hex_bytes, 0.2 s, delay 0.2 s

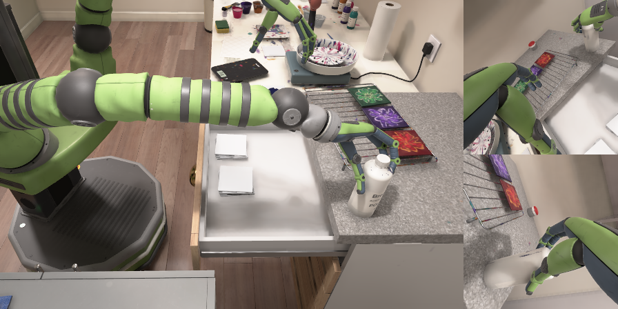R 307 526 487, 49 76 -42, 83 -26 49, 59, tips 15 4 147, 24 77 144, 6 79 144. L 129 423 829, 0 100 0, -95 0 30, 118, tips 15 27 141, 23 -110 144, 6 -110 144. Camera 766, 1 69 72, 100 -2 0

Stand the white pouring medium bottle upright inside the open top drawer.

7BA7BB6D57D78187BD9FD800800800800800800800800800800800800800800800000800800800800800800800800800
